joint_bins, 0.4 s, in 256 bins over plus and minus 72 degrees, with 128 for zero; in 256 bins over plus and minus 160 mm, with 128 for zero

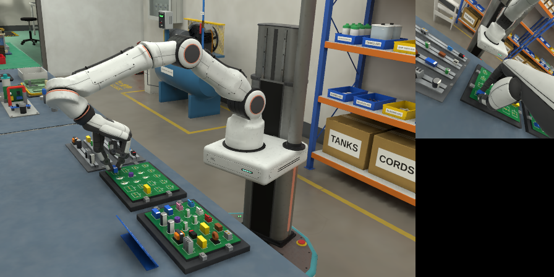R joints 13 48 60 -51 143 132, 595 -129 51, -3 0 -100, -93 36 3, 0, tips 23 53 176, 24 81 178, 9 64 89, -14 61 80, -31 59 72. Torso joints 360. Base. Camera 1356 882 605, -72 -60 -35, -64 76 3

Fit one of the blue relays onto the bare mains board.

128 129 128 129 127 129 0 127 128 128 128 128 128 128 128 128 128 128 128 128 128 128 128 128 128 128
